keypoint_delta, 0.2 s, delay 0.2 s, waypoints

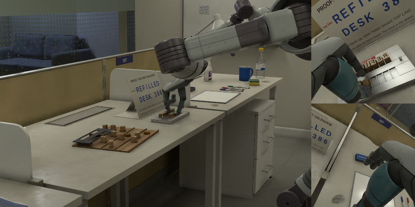R 331 268 2579, 0 100 0, -81 0 59, 119, tips 21 -14 152, 30 130 154, 6 130 155. L 84 509 2294, 2 100 0, 93 -2 -36, 13, tips 22 -36 153, 23 -82 155, 9 -56 79. Base. Camera 555, 0 20 98, 100 0 0

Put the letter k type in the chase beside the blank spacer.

R500500500 L451460420492500498504500502t499500500i500502500m500503512 B500500500
